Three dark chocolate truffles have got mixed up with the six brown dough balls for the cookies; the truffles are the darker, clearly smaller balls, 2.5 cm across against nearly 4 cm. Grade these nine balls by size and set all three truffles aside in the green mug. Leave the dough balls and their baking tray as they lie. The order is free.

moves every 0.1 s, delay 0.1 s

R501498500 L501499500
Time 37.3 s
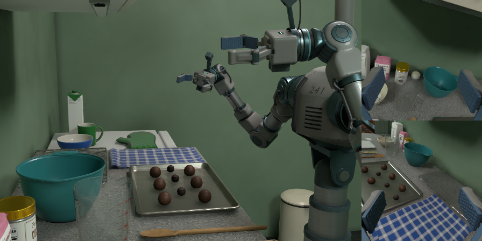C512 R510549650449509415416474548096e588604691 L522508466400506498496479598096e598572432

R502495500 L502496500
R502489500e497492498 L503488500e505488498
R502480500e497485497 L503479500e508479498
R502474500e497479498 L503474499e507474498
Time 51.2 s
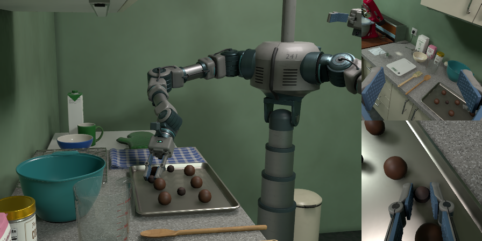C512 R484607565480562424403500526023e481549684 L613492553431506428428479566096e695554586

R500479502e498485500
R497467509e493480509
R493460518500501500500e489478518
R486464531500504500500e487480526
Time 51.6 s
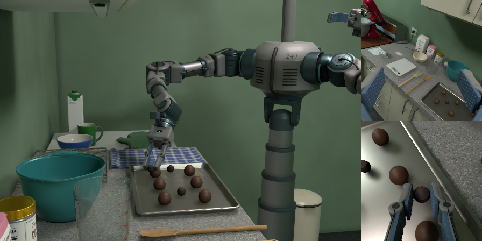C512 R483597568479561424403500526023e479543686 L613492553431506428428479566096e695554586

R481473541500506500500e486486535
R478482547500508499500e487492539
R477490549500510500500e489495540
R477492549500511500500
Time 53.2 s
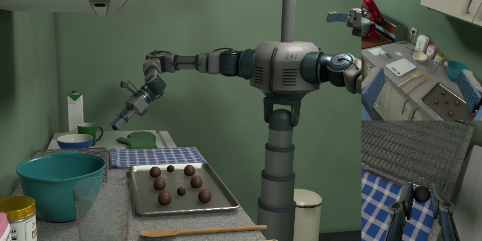C512 R443585649436562454442501582023e474536752 L613492554431506428428479566096e695554586

R478499550500514500500
R478499550501513500500
R478500550501513499500
R479500550501514496500
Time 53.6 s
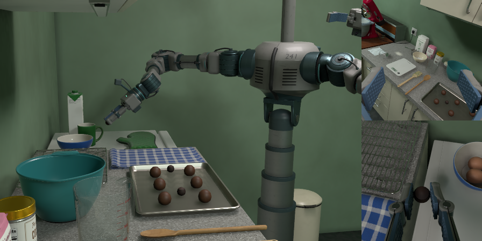C512 R432586670428562468460500592023e480536766 L613492554431506428428479566096e695554586

R479499550502514493500
R480499549503513492500
R480499550502512492500e512500516
R480500549501510492500e512501516
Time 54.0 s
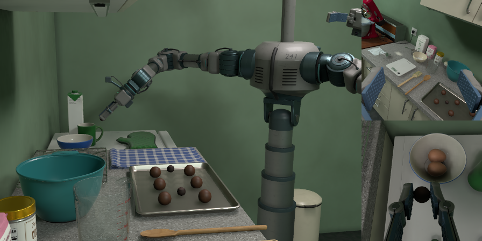C512 R422586692430570485479500598023e486534775 L613492554431506428428479566096e695554586

R480500548501508492500e511501515
R482499545501505494500e510500512
R484499540501503495500e509500511
R488498530e506500507
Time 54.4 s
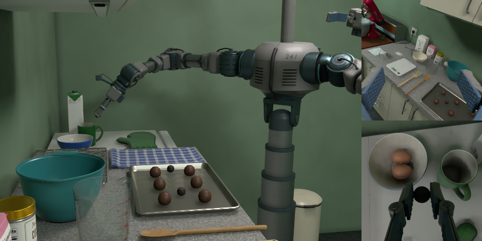C512 R413587712437577493489500599023e492535782 L613492554431506428428479566096e695554586

R493498520500501499500e505501505
R497498509
hold
hold
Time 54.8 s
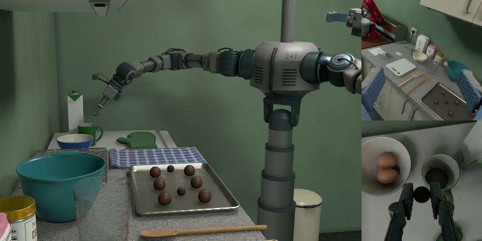C512 R409587719439579494490501600023e495535785 L613492554431506428428479566096e695555586

hold
R502498501
hold
R499499503500500499500
R494502507500500497500
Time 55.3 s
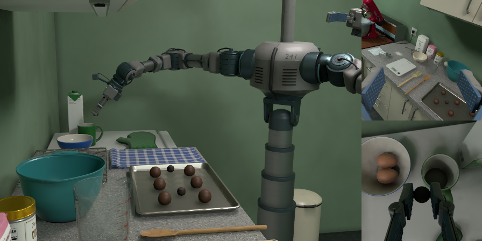C512 R409587719439579494490500600023e495535785 L613492554431506428428479566096e695555586

R490506510501500493500
R489509512501500488500
R489510512501500485500
R489511512501500485500
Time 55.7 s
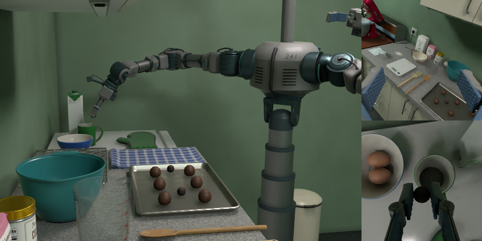C512 R405591723448585495490500600023e492535782 L613492554431506428428479566096e695554586

R490512511501500486500
R493512508501500487500
R494513505501500490500
R494516503501500495500
